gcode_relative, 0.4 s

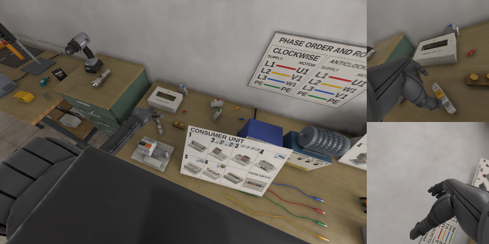R 449 -382 1521, 85 52 8, 53 -84 -15, 81, tips 13 -10 103, 18 89 104, 3 89 105, -11 90 102, -24 88 86. L 456 329 899, 12 -18 -98, -82 -57 0, 40, tips 13 -3 105, 13 -75 105, 5 -37 63, -8 -34 56, -18 -33 50. Base. Head 22 58. Camera 116 25 1546, 49 20 -85, 38 -93 0

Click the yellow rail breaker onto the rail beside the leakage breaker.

T1 G91 G1 X0.1 Y-0.4 Z-0.1
T2 G91 G1 X-0.5 Y-0.2 Z-8.6 A-0.3 B-0.1 C1.2 S40.5
